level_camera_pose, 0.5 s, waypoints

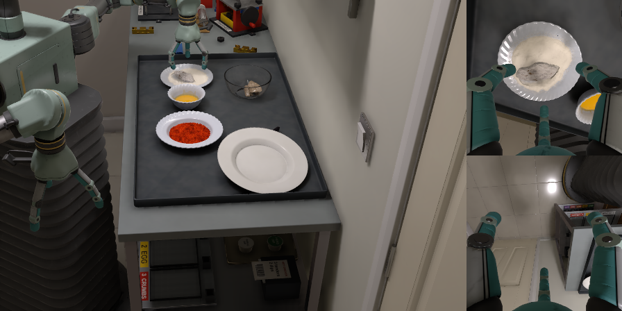R -345 878 1019, 0 100 0, 45 0 89, 142, tips 0 -82 147, 71 41 147, -71 41 147. L -128 1024 1979, 0 100 0, 90 0 -43, 105, tips 0 64 147, 51 -29 147, -51 -29 147. Base. Camera 1108, 2 59 81, 100 -3 0
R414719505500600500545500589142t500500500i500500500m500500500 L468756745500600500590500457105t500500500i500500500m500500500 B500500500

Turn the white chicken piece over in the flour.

L468757745500600500590500456076t500485500i488507500m512507500
